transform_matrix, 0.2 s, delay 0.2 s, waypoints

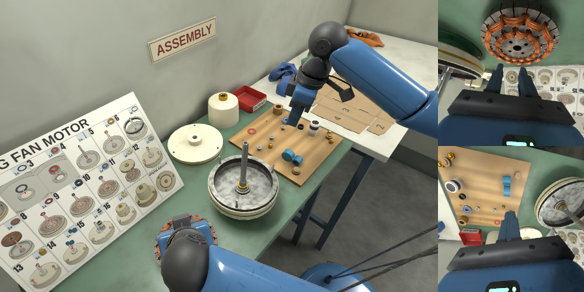R 441 -142 172, 14 6 -99, -34 94 0, 0. L 458 243 84, 57 -33 -75, 49 87 0, 34. Base. Camera 198 372 618, 51 -49 -71, -72 -70 -3
right matrix: -0.929 -0.344 0.140 0.441 -0.339 0.939 0.055 -0.142 -0.151 0.004 -0.989 0.172; gripper: 0.000
left matrix: -0.659 0.492 0.569 0.458 0.369 0.871 -0.326 0.243 -0.656 -0.005 -0.755 0.084; gripper: 0.034
base: 0.000 0.000 0.000

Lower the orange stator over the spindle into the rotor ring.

right matrix: -0.929 -0.344 0.140 0.440 -0.339 0.939 0.055 -0.141 -0.150 0.003 -0.989 0.172
left matrix: -0.615 0.522 0.591 0.459 0.379 0.853 -0.359 0.248 -0.692 0.003 -0.722 0.073
